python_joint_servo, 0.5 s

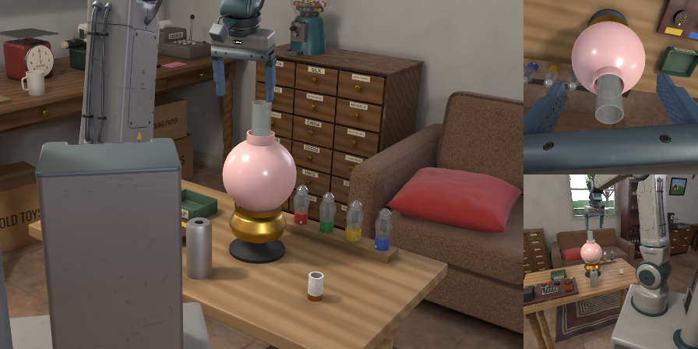R joints 22 5 -13 97 2 68 -1, 444 -252 1153, 15 -9 -98, 55 84 0, 90. Torso joints 483. Base. Camera -781 -8 1460, 91 -21 -36, -21 -98 3
arm.servo_j([0.377, 0.086, -0.221, 1.696, 0.028, 1.184, -0.025])
arm.gripper.move(0.090)
torso.move(0.483)
base.move(0.000, 0.000, 0.000)

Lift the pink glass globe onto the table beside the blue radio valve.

arm.servo_j([0.410, 0.239, -0.230, 1.600, 0.076, 1.147, -0.075])
